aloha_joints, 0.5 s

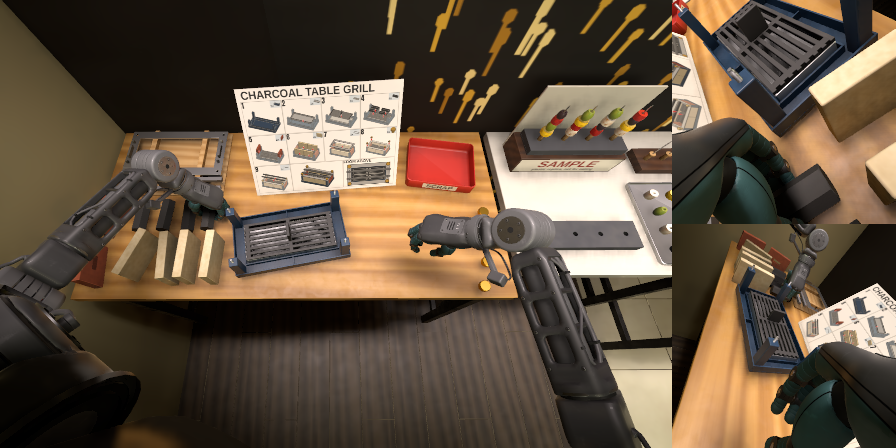R joints 47 20 -57 79 79 -72 -59, 515 3 163, 2 2 -100, -17 99 1, 20, tips 15 29 124, 24 65 125, 6 64 125, -10 40 66. L joints -23 45 17 86 68 -71 -73, 312 554 24, -19 24 -95, -58 76 31, 29, tips 15 -24 124, 24 -68 126, 6 -68 125, -10 -40 61. Torso joints 724. Base. Head 35 66. Camera 208 34 824, 33 23 -91, 58 -81 0
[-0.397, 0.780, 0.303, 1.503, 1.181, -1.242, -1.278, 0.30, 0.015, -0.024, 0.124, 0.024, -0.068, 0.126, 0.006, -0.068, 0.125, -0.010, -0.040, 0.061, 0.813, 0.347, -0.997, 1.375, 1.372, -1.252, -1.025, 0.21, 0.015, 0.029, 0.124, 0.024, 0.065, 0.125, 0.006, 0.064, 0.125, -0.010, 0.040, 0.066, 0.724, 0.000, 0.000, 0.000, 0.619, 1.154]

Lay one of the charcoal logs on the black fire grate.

[-0.492, 0.832, 0.436, 1.665, 1.228, -1.344, -1.186, 0.15, 0.016, -0.036, 0.122, 0.023, -0.061, 0.124, 0.006, -0.063, 0.124, -0.010, -0.041, 0.058, 0.813, 0.347, -0.997, 1.375, 1.372, -1.252, -1.025, 0.21, 0.016, 0.029, 0.125, 0.024, 0.065, 0.125, 0.005, 0.064, 0.125, -0.010, 0.040, 0.066, 0.724, 0.000, 0.000, 0.000, 0.618, 1.154]
